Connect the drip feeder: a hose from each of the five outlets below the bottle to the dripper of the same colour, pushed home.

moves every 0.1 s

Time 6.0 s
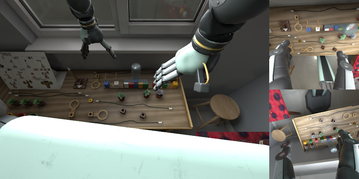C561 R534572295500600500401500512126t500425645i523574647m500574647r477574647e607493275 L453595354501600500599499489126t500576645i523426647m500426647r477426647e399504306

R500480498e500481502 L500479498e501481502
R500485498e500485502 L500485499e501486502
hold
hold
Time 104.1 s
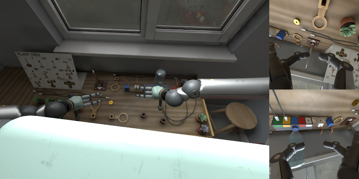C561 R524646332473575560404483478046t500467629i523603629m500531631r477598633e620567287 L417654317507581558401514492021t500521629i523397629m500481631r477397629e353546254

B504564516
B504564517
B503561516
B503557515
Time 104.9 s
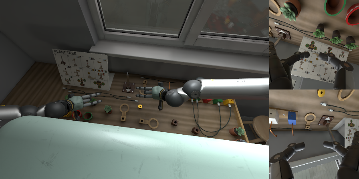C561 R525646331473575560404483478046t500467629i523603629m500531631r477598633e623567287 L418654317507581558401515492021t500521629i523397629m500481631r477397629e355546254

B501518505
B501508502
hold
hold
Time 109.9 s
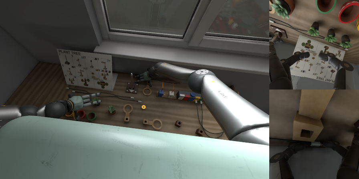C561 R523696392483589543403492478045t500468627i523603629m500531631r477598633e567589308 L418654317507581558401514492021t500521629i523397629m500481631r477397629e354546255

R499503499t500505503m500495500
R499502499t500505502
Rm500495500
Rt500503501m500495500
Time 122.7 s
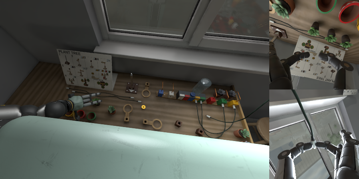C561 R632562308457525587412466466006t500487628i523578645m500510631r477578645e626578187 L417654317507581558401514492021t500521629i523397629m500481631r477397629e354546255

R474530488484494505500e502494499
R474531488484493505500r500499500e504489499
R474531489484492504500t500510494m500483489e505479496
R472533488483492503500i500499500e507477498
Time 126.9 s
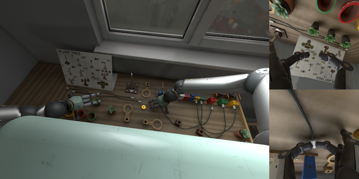C561 R547695328489598517402492484005t500488628i523579645m500510631r477578645e608574297 L417654317507581558401514492021t500521629i523397629m500481631r477397629e354546254

Rt500499500i500501500m500499500
Ri500501500m500501500
hold
Rt500499499i500499500m500500499
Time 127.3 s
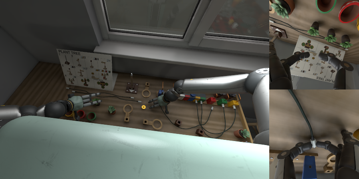C561 R547695328489598517402492484009t500486628i523580644m500512632r477578645e608574297 L417654317507581558401514492021t500521629i523397629m500481631r477397629e354546254

Rt500498499i500499500m500501499
Rt500493500i500504498m500506499r500506497
Rt500491501i500511494m500508499r500514492
Rt500494501i500519488m500506499r500515491
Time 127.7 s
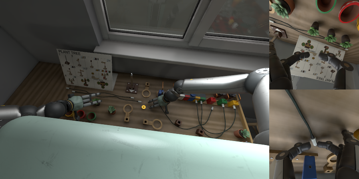C561 R547695328489598517402492484017t500481628i523583643m500516631r477583643e608575297 L417654317507581558401514492021t500521629i523397629m500481631r477397629e354546254

Rt500498501r500513491
Ri500513490m500501500r500513491
Rm500499500
Rt500501500r500507494
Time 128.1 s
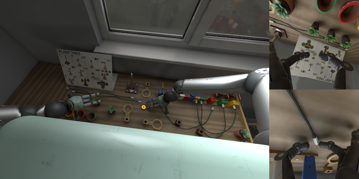C561 R547696328490598517402492484022t500479629i523600631m500519630r477600632e608575297 L417654317507581558401514492021t500521629i523397629m500481631r477397629e354546254

Ri500502498
Rr500502498
Rr500502498
Ri500501500
hold
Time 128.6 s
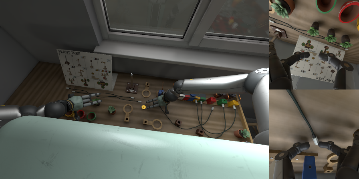C561 R547696328490598517402492484021t500479629i523603629m500518630r477598633e608575297 L417654317507581558401514492021t500521629i523397629m500481631r477397629e354546254

R501499500
R502499500501500499500r500503498
hold
Rr500504496
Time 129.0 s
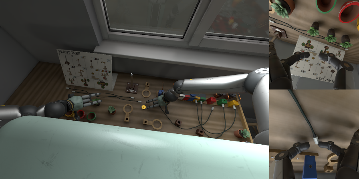C561 R547695328491598518402493484021t500480629i523603629m500518630r477600632e608574297 L417654317507581558401514492021t500521629i523397629m500481631r477397629e354546254

Rr500503497
hold
R500500498501499500500
R499502495504497500500
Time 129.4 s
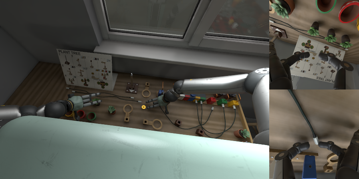C561 R547696328491598519402494482021t500480629i523603629m500518630r477602629e608575297 L417654317507581558401514492021t500521629i523397629m500481631r477397629e354546254

R497503493506495500500
R497505494506494500500
R498507495505495500500e503510493
R499506497e503512492
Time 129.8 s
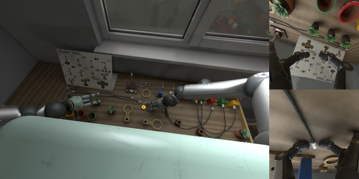C561 R546698326489596525403496475021t500480628i523603629m500518630r477602629e609577295 L417654317507581558401514492021t500521629i523397629m500481631r477397629e354546254

R500504498e502509494
R501504498t500500501i500501499
hold
Rt500500502i500501499
Rm500501501
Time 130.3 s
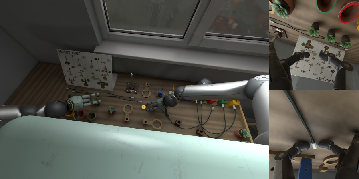C561 R546698327489596526403496475020t500480627i523604628m500518630r477602629e610579293 L417654317507581558401514492021t500521629i523397629m500481631r477397629e354546254

Rt500501502i500499501m500498501
Rt500504502m500496501
hold
R500504498m500495500
Rt500503501m500495500
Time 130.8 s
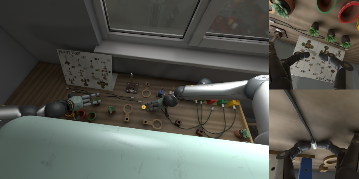C561 R546698327489596526403496475013t500483628i523604628m500514630r477602629e610579293 L417654317507581558401514492021t500521629i523397629m500481631r477397629e354546254

hold
Rt500502501m500496500
Rt500499500m500498499
Rt500507496i500496503m500487492r500496503
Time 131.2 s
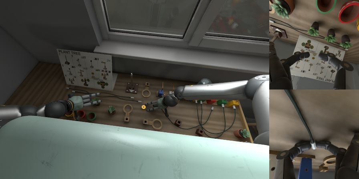C561 R546698327489596526403496475010t500484627i523604628m500511630r477602629e610579293 L417654317507581558401514492021t500521629i523397629m500481631r477397629e354546254

Rt500514492i500494506m500477484r500494505
R500504498t500517490m500474480r500494505
Rm500476481r500494505
Rt500517491m500474481r500494505
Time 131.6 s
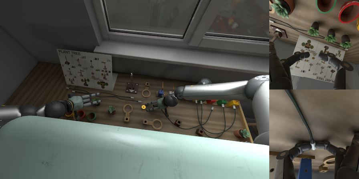C561 R546699327488596526403495475006t500485626i523603629m500509628r477595635e610579293 L417654317507581558401514492021t500521629i523397629m500481631r477397629e354546254

Ri500494505r500493505
Rr500493504
R501496499500501500500i500494505m500474480r500493504
R501488499499502502500r500493504
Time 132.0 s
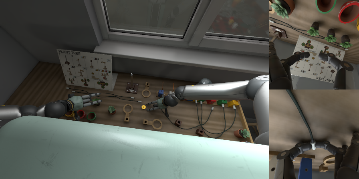C561 R546697326488596525403494476005t500486627i523599632m500509630r477587640e611579293 L417654317507581558401514492021t500521629i523397629m500481631r477397629e354546254

R501483501499505504500i500494505r500493504
R501485501498508508500t500513493i500494505m500478484r500493504
R501490502497510512500t500509495i500494505m500483488r500493503
R502495502496511513500t500507497i500493505m500487492r500493503
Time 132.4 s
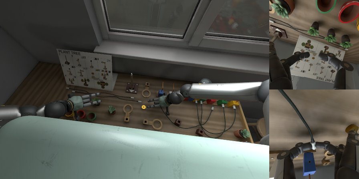C561 R546692327478595523403480488006t500486627i523593637m500509630r477579644e617576289 L417654317507581558401514492021t500521629i523397629m500481631r477397629e354546254

R502496503497511514500i500493505
R501495503498511514500i500496503r500498501
R501495502498511514500i500497502
R501496502499511514500i500499500r500501500
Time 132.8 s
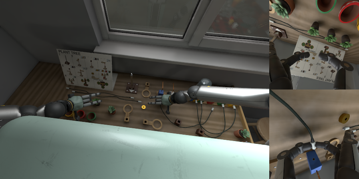C561 R546690329463589524408460505006t500486628i523587641m500509630r477576646e623577281 L417654317507581558401514492021t500521629i523397629m500481631r477397629e354546254

R501496505500510513500
R503496509500508511500e505501492
R503497511500505507500
R501499507501502504500
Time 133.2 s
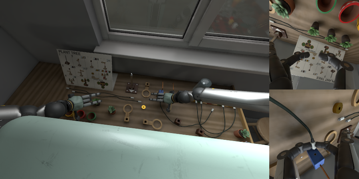C561 R546688333453584529416448514006t500486628i523583644m500509630r477577646e625578277 L417654317507581558401514492021t500521629i523397629m500481631r477397629e354546254

R500500501
R501499498500500500500
hold
hold
